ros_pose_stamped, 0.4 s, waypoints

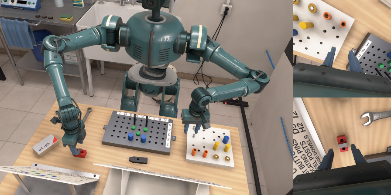R 552 -239 45, 0 0 -100, -100 0 0, 49. L 396 238 85, 0 0 -100, 21 -98 0, 37. Base. Camera 1059 107 874, -72 -9 -68, -16 99 5
right_pose: {position: {x: 0.5517, y: -0.2386, z: 0.0455}, orientation: {x: -0.707, y: 0.707, z: -0.002, w: 0.001}}
right_gripper: {position: 0.0495}
left_pose: {position: {x: 0.3956, y: 0.2378, z: 0.0848}, orientation: {x: 0.995, y: 0.103, z: 0.001, w: 0.001}}
left_gripper: {position: 0.0369}
base: {forward: 0.0000, left: 0.0000, turn_left: 0.000}

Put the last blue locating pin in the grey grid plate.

right_pose: {position: {x: 0.5518, y: -0.2387, z: 0.0454}, orientation: {x: -0.707, y: 0.707, z: -0.002, w: 0.000}}
left_pose: {position: {x: 0.3643, y: 0.3947, z: 0.0639}, orientation: {x: 0.985, y: 0.171, z: -0.002, w: -0.001}}
left_gripper: {position: 0.0399}
